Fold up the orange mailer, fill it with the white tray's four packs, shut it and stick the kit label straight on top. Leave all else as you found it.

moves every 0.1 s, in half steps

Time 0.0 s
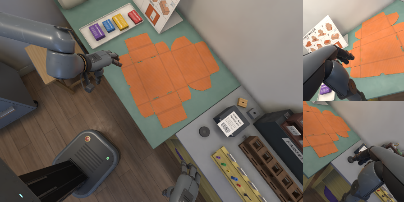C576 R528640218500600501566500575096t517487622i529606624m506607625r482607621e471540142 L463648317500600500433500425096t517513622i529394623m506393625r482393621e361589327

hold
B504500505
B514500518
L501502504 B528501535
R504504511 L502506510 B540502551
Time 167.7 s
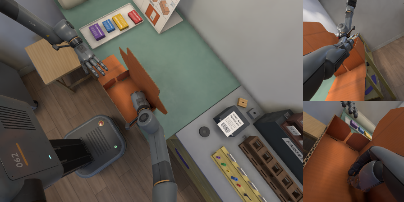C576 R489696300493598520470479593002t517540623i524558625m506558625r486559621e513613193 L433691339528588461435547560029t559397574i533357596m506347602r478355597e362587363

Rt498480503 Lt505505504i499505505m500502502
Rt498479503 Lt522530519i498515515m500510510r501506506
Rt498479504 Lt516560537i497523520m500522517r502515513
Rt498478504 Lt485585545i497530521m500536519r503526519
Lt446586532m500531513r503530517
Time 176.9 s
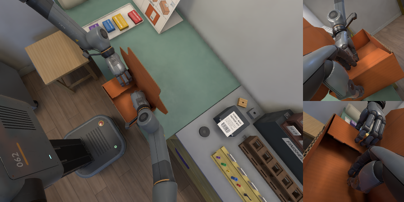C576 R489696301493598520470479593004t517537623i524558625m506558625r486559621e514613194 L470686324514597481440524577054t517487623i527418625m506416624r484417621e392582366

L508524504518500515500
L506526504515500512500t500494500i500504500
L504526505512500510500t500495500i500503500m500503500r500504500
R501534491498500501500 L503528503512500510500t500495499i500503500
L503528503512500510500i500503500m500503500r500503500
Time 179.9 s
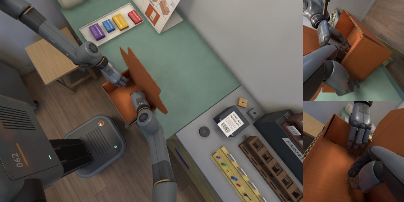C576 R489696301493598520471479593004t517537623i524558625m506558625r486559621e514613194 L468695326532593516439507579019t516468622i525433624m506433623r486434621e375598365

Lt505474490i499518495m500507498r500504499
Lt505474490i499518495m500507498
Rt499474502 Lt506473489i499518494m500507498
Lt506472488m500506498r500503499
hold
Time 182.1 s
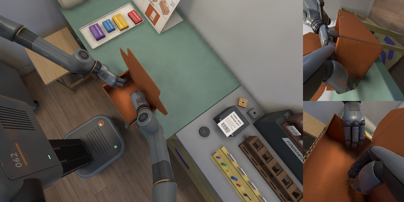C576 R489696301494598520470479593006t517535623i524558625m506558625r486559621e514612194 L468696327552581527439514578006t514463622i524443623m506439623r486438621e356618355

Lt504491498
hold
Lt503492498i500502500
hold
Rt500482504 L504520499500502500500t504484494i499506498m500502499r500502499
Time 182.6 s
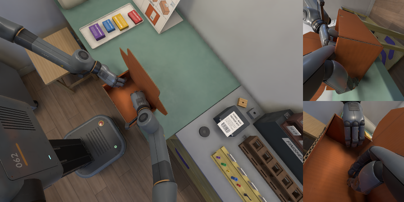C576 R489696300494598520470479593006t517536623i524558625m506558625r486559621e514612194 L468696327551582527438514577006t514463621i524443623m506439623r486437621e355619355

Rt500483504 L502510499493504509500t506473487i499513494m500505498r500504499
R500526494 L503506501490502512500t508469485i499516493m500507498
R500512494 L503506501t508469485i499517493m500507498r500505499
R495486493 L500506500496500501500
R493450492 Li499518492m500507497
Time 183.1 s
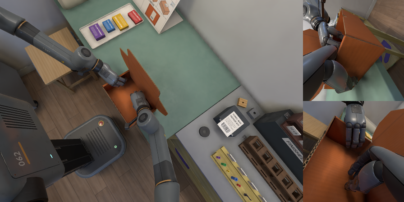C576 R489693299493598519470480593019t517523626i524558625m506558625r486559621e515610193 L468696326546586522438514577004t513460621i525442624m506439623r486437621e359613359

R496416495t499498500 L506506504t508471485r500506498
R496404495t500511498 L514506510
R503408490500504500500t500514498 L530508519500502500500
R518424481503510501500t500511498 L546508528
R537446467504514501500 L561508533
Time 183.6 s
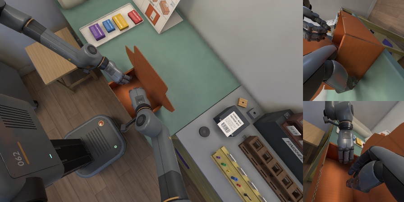C576 R491670296494598521475478594008t517534624i524558625m506558625r486559621e517588189 L476696331546586522439514578003t514460621i525442624m506439623r486437621e365613361

R559468451508522499500 L569508537
R572482440511528500500 L572508540
R577490436511530500500 L571508542498502501500
R577492436511530500500 L567508539
R576492439511530500500 L565508538
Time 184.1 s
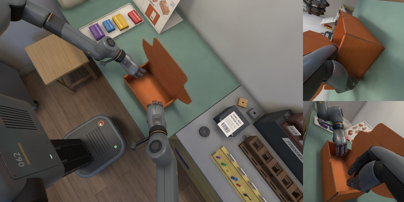C576 R511664279502595531501469595007t516535624i524558625m506558625r486559621e507589164 L495696340546586521440514579003t514460621i525442624m506439623r486437621e384611363

R576492439508530499500 L557508533
R576492439508530499500 L540508524
R573492442511528500500 L523508515
R571492443510528498500 L510508509
R563494450508526499500
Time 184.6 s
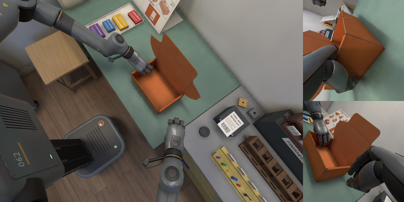C576 R531661262511592538526461588007t516535624i524558625m506558625r486559621e492595147 L503696344546586521440513579004t514460621i525442624m506439623r486437621e393611363

R548496463506520500500
R530498478504512499500
R514500491
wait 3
R501502502
hold
hold
R500500500
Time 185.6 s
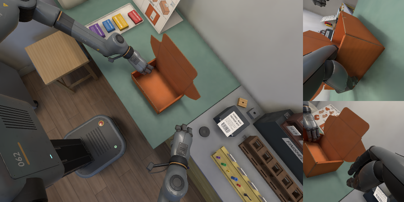C576 R536660258515591539532458585007t516535624i524558625m506558625r486559621e488598143 L503696344546586521440513579004t514460621i525442624m506439623r486437621e393611363

hold
hold
hold
B503500500
B514500500
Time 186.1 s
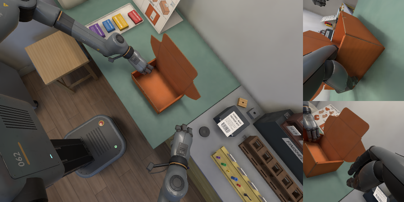C576 R537660258515591539532458585007t516535624i524558625m506558625r486559621e488598144 L503696345546586521440513579004t514460621i525442624m506439623r486437621e393611363

B527500500
B535500500
B533500500
B520500500
R495498498 L492506501500500500500
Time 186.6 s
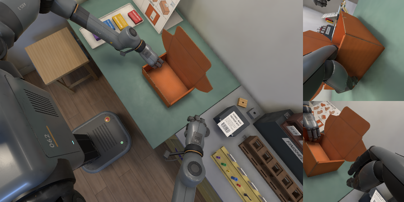C576 R550661267514591539532459585007t516535624i524558625m506558625r486559621e500598152 L517696354546586520440514579003t513460621i525442624m506439623r486437621e406611371

hold
hold
hold
Li498519491m500508497r500505499
hold
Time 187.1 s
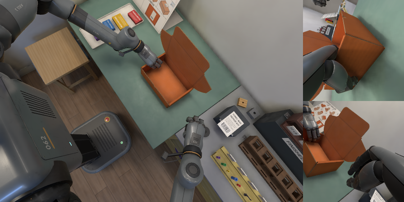C576 R549661266515591539532458585007t516535624i524558625m506558625r486559621e500598152 L515696353547586521440514579003t514460621i525442624m506439623r486437621e405611371

hold
hold
hold
L501502502500500500500
hold
hold
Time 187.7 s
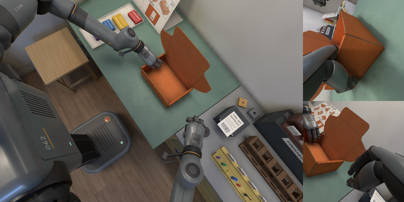C576 R549660266515591539532458585007t516535624i524558625m506558625r486559621e500598152 L515696353547586521440513579004t514460621i525442624m506439623r486437621e405611371

hold
hold
L500500500
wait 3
Lt505481492i499513495m500505498r500504499
Lt501495499i500503499m500501500r500501500
Lt500501500i500499500m500499500r500499500
Lt500501500i500499500m500498500r500498500
Lt500501500i500498500m500498500r500498500
Lt500502500i500498500m500498500r500497500
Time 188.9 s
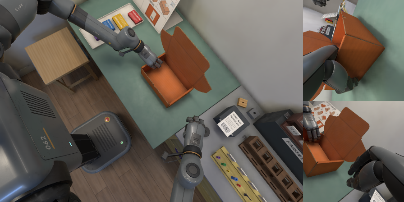C576 R549661266515591539532458585007t516535624i524558625m506558625r486559621e500598152 L515696353547586521440514579009t513463622i525439624m506437624r486435621e405611371

Lt501509500i501493500m500493500r499494500
Lt503519501i501487500m500487500r499489500
Li501487501m500488501r499490500
Lm500493501r499494500
Lt501504501
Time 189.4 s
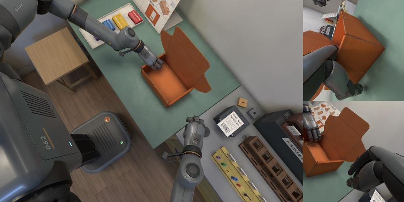C576 R549661266515591539532458585007t516535624i524558625m506558625r486559621e500598152 L515696353547586521440514579040t516481623i526425625m506424624r485424621e405611371

hold
Lt500501501
hold
L500494500t500503500i500497500m500497500r500497500
L500478500t500508500i501491500m500492500r499492500
L500454500t500513500i501486500m500487500r499487500
L498424501t500514500i501486500m500487500r499487500
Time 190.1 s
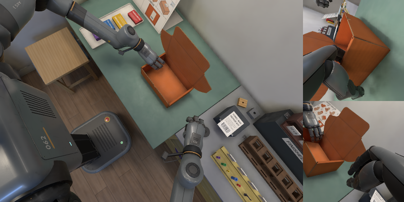C576 R549661266515591539532458585007t516535624i524558625m506558625r486559621e500598152 L516691353547586521440514579058t516490624i527416625m506416625r484416621e405607372

L494406506498494501500
L482414519492484503500
L466434536489474504500
L448458555484462508500
L435478568480452509500
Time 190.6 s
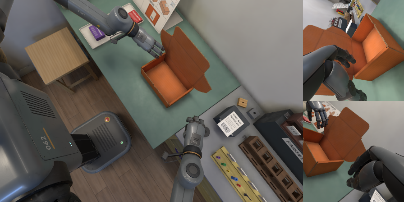C576 R549661266515591539532458585007t516535624i524558625m506558625r486559621e500598152 L508671361539589523425517564076t516499624i528407625m506408625r483407621e395589375

L430490572480448509500
L425496570482448509500
L414504563482450509500
L403514556482454509500
L395520551484456508500
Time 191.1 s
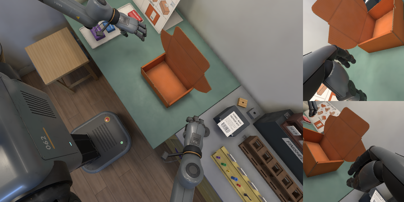C576 R549661266515591539532458585007t516535624i524558625m506558625r486559621e500598152 L485671379520596520403517518076t516500624i528407625m506408625r483407621e375584372

L390524548486456507500
L389524546486458507500
L392526548484458508500
L392526548484458508500
L399526543486460507500
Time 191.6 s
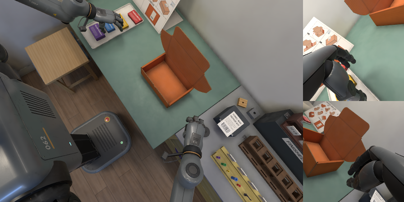C576 R549661266515591539532458585007t516535624i524558625m506558625r486559621e500598152 L455678393507599511404510475076t516500624i528407625m506408625r483407621e359579364

L418522532488468507500
L439516524491478503500
L447512524492480503500
L448512521491480503500
L454510519492482503500e490494491
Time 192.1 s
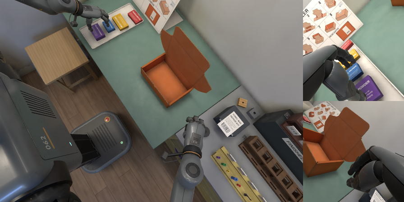C576 R549661266515591539532458585007t516535624i524558625m506558625r486559621e500598152 L437682401501600502412502452076t516500624i528407625m506408625r483407621e355575361

L462508514494488502500e488500491
L475506507496492501500
hold
hold
hold
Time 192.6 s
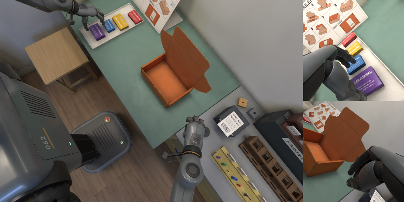C576 R549661266515591539532458585007t516535624i524558625m506558625r486559621e500598152 L431683402500600500415500447076t516500624i528407625m506408625r483407621e354575360

hold
hold
hold
L499500498
hold
hold
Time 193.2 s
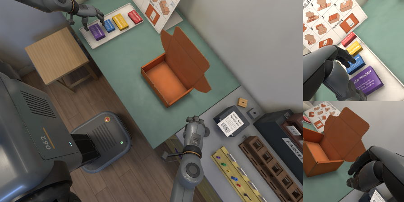C576 R549661266515591539532458585007t516535624i524558625m506558625r486559621e500598152 L431683402500600500415500447076t516500624i528407625m506408625r483407621e354575360

hold
L500506500m500499500r500499500
L499514503
L499526503
L501536502500498500500
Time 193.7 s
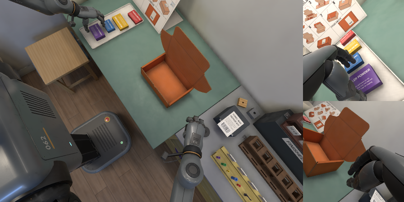C576 R549661266515591539532458585007t516535624i524558625m506558625r486559621e500598152 L431688402500600499415500447076t516500624i528407625m506407625r483407621e354578361

L501540502
L500538500502498499500
L500530500
L500520500
L500508500
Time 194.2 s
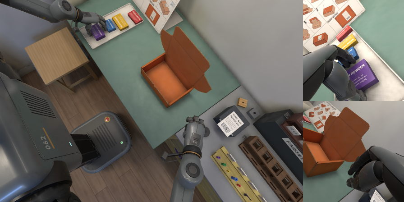C576 R549661266515591539532458585007t516535624i524558625m506558625r486559621e500598152 L431696403500600500416500446076t516500624i528407625m506407625r483407621e354586362

hold
hold
Lt500498500i500501500m500503500r500502500
L500500500t500496500i500503500m500505500r500504500
Lm500505500
Lt500496500i500503500m500505500r500504500
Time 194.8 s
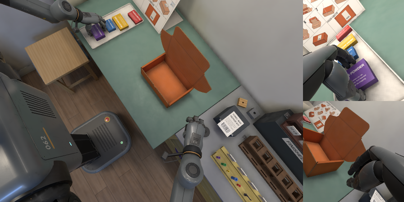C576 R549661266515591539532458585007t516535624i524558625m506558625r486559621e500598152 L431696402500600500416500446069t516496624i528410625m506412625r484410621e353586362

Lt500496500i500503500m500505500r500504500
Lt500496500i500503500m500505500r500504500
Lt500496500i500503500m500505500r500505500
Lt500496500i500503500m500505500r500505500
Lt500496500i500503500m500505500r500505500
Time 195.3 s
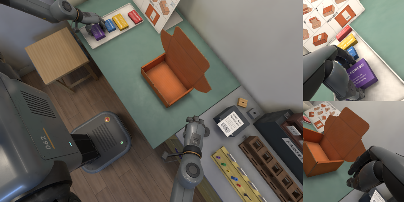C576 R549661266515591539532458585007t516535624i524558625m506558625r486559621e500598152 L431696402500600500416500446059t517492624i527414625m506418625r484417621e353586362

Lt500501500i500503500m500500499r500505500
Li500504500m500499500r500505500
Li500504500r500501500
Li500504500r500499500
Li500505500
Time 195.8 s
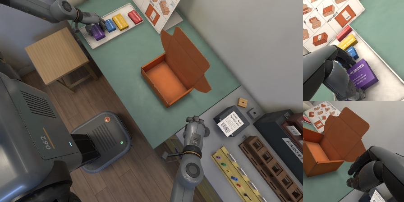C576 R549661266515591539532458585007t516535624i524558625m506558625r486559621e500598152 L431696402500600500416500446059t517493624i527419625m506418625r484419621e353586362

Li500501500
Lt500495500i500502500m500501500r500501500
Lt501491500i500503499m500503499
Lt501488499i500505499r500502499
Li500506499
Lt501489499i499508499m500504500
Lr500502500
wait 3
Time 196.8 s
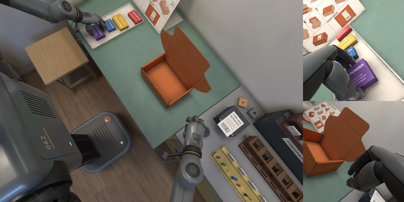C576 R549661266515591539532458585007t516535624i524558625m506558625r486559621e500598152 L431696402500600500416500446055t517491623i527421625m506420624r484420621e353586362

hold
L500498500
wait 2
L500498500
hold
L500496500
L502480499
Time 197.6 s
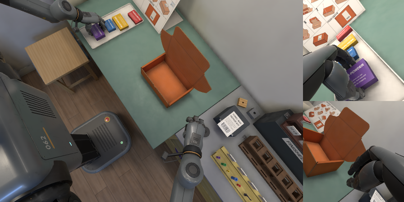C576 R549661266515591539532458585007t516535624i524558625m506558625r486559621e500598152 L432695403500600500416500446055t517491623i527421625m506420624r484420621e353586362

L508462497
L522450490
L539444484
L556448480500498500500
L576462468
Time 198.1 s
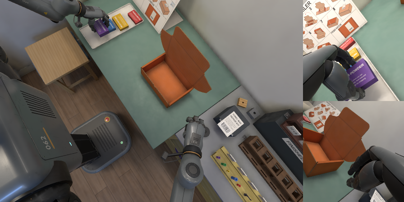C576 R549661266515591539532458585007t516535624i524558625m506558625r486559621e500598152 L442682399500600500416500445055t517491623i527421624m506420624r484420621e357576362

L593470458
L606470453500498500500
L615468452500498500500
L618468451e556552531
L618468451t500489500e568552531
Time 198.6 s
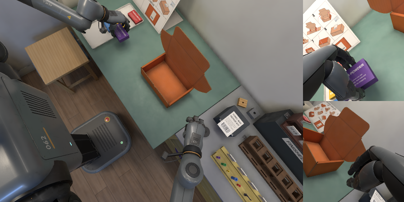C576 R549661266515591539532458585007t516535624i524558625m506558625r486559621e500598152 L472674385500600500417500445055t517491623i527421624m506420624r484420621e367587369

L618468451500498500500e578556527
L615472448e587554522
L605480437e590550514
L596484425e589548506
L589492410e589550498
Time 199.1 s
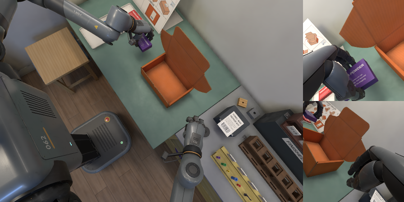C576 R549661266515591539532459585007t516535624i524558625m506558625r486559621e500598152 L501668367499600499417499444055t516491624i526421624m506420624r484420621e391601374

L584498402501498497500e594548489
L581500400e598542482
L580500399e601534474
L580500399
L579500401
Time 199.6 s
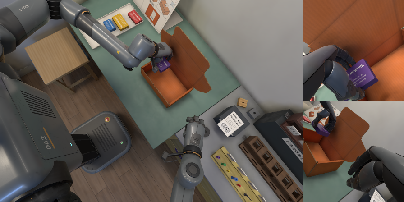C576 R549661266515591539532459585007t516535624i524558625m506558625r486559621e500598152 L524669339500600500418500443055t516491624i526421624m506420624r484420621e418612368

L575504403
L567514410e587516445
L553532430
L538550452
L521568471
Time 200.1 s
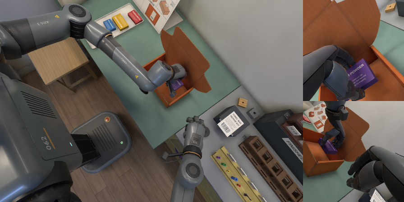C576 R549661266515591539532458585007t516535624i524558625m506558625r486559621e500598152 L539677319500600500418500443055t516491624i526421624m506420624r484420621e439619353

L511576483
L508570487e509526473
L507560489e507518478
L504544494
L502530495
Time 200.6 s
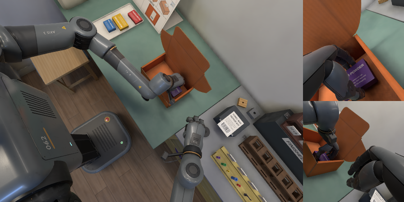C576 R549661266515591539532458585007t516535624i524558625m506558625r486559621e500598152 L541694316500600500418500443055t516491624i526421624m506420624r484420621e442625346

L499518498
L499510498
L500504500
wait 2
Lt501492500i500504500m500502500r500501500
Lt500498500i500501500m500501500r500501500
Lt500501500i500499500m500499500r500499500
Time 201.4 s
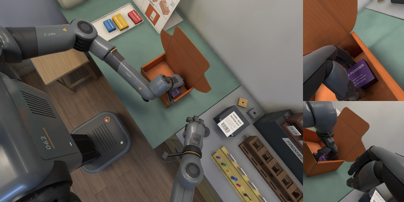C576 R549661266515591539532458585007t516535624i524558625m506558625r486559621e500598152 L541696316500600500418500443056t516492624i527420625m506420625r484420621e442627344

Lt500501500i500499500m500498500r500498500
Lt500502500i500498500m500497500r500497500
Lt500502500i500497500m500497500r500497500
Lt500505500i501492500m500493500r499493500
Lt500503500
Lt501500500
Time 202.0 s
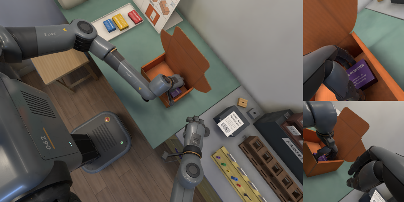C576 R549661266515591539532458585007t516535624i524558625m506558625r486559621e500598152 L541696316500600500418500443069t516497624i527411625m506412625r484412621e442627344

Li500499500m500498500
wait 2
L500494500m500499500
L500478500
L500454500
L499424503
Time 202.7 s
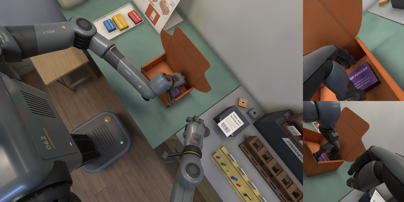C576 R549661266515591539532458585007t516535624i524558625m506558625r486559621e500598152 L541689316500600500418500443068t517495624i527411625m506411625r484411621e442625346

L493406509e498462530
L480414526e483460542
L462436548e461470550
L443462572e436478559
L430486589e417482560
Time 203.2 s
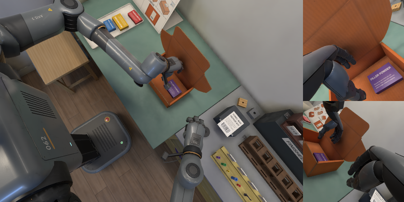C576 R549661266515591539532458585007t516535624i524558625m506558625r486559621e500598152 L531671329501600500418501443068t517495624i527411625m506411625r484411621e433617359

L424494596e407482555
L422494596e405474549
L424496596
L424496596
L425494597
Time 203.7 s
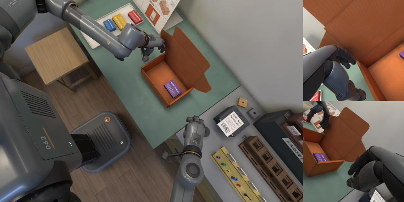C576 R549661266515591539532458585007t516535624i524558625m506558625r486559621e500598152 L510670356501600500418500443068t517495624i527411625m506411625r484411621e406610371

L425496597e412454517
L430500600
L439504603
L454512608501498502500
L467522614
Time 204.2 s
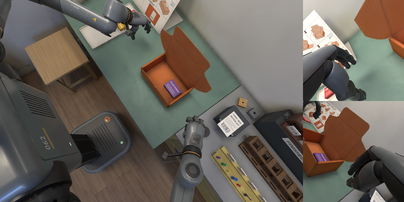C576 R549660266515591539532458585007t516535624i524558625m506558625r486559621e500598152 L494671385500600500418500443068t517495624i527411625m506411625r484411621e386600374

L478528614500496500500
L481530618e507496502
L483530619500496500500
L483526619
L483528611502498499500
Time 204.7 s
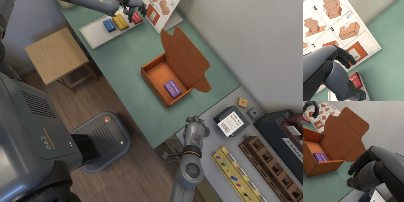C576 R549660266515591539532458585007t516535624i524558625m506558625r486559621e500598152 L489679418500600499419499441068t517495624i527411625m506411625r484411621e389600374

L485524599502496499500
L490518572
L495510544
L499506520
hold
